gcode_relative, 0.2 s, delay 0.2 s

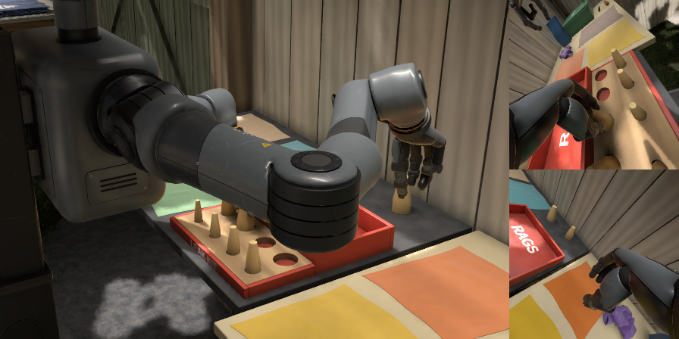R 518 -259 236, 0 0 -100, 94 35 0, 34, tips 17 21 124, 26 72 125, 6 72 125, -13 40 67. L 397 90 73, 0 4 -100, -34 94 3, 22, tips 17 -26 124, 25 -65 124, 6 -63 125, -14 -43 56. Base. Camera -249 -1027 722, 47 79 -40, 86 -51 0

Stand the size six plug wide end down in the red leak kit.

T2 G91 G1 X0.0 Y0.0 Z0.0 A0.0 B0.0 C0.0 S24.1
T2 M100 (thumb) 0.0 6.9 1.1
T2 M100 (index) 0.0 -3.8 0.2
T2 M100 (middle) 0.0 -4.6 1.1
